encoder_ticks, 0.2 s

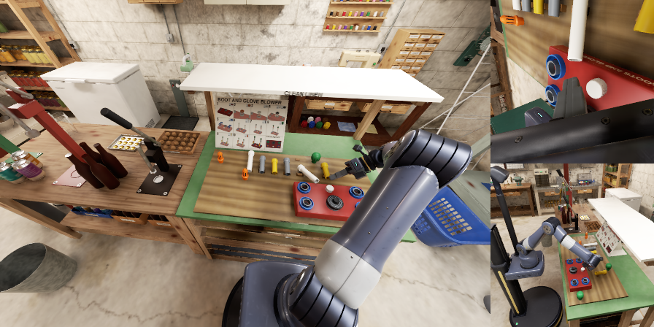R joints 36 54 63 33 94 -69, 509 -171 129, -4 70 -71, 42 -63 -65, 0. Torso joints 518. Base. Camera 20 160 703, 68 8 -73, 11 -99 0
2452,2667,2764,2427,3115,1268,0,518,0,0,2048

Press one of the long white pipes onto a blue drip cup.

2452,2670,2760,2426,3119,1267,15,518,0,0,2048
